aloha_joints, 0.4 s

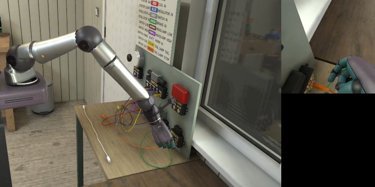R joints 50 69 19 72 112 -19 -55, 602 -404 61, 53 23 -82, -11 -93 -34, 11, tips 17 29 106, 17 65 108, 7 43 71, -10 41 62, -21 39 57. Torso joints 755. Base. Camera -86 -1220 742, 49 78 -39, 86 -50 7
[0.872, 1.197, 0.339, 1.265, 1.960, -0.330, -0.960, 0.11, 0.017, 0.029, 0.106, 0.017, 0.065, 0.108, 0.007, 0.043, 0.071, -0.010, 0.041, 0.062, -0.021, 0.039, 0.057, 0.755, 0.000, 0.000, 0.000]

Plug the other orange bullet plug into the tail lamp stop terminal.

[0.785, 1.001, 0.131, 1.486, 1.752, -0.143, -0.802, 0.11, 0.018, 0.028, 0.106, 0.017, 0.064, 0.107, 0.007, 0.043, 0.074, -0.010, 0.041, 0.065, -0.021, 0.039, 0.059, 0.755, 0.000, 0.000, 0.000]
